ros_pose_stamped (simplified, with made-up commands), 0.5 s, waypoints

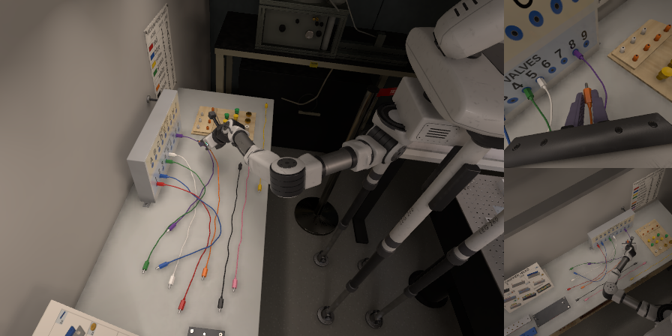R 860 -183 897, 60 -36 -71, -52 -86 0, 15. Base. Camera 645 717 1760, 0 -67 -74, -99 -9 9
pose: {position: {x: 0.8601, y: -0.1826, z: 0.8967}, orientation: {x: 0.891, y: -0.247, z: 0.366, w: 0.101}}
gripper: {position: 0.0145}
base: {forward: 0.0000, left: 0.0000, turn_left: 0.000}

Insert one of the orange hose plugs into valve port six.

pose: {position: {x: 0.9047, y: -0.1666, z: 0.9019}, orientation: {x: 0.922, y: -0.072, z: 0.380, w: 0.027}}
gripper: {position: 0.0000}
base: {forward: 0.0002, left: 0.0000, turn_left: 0.000}
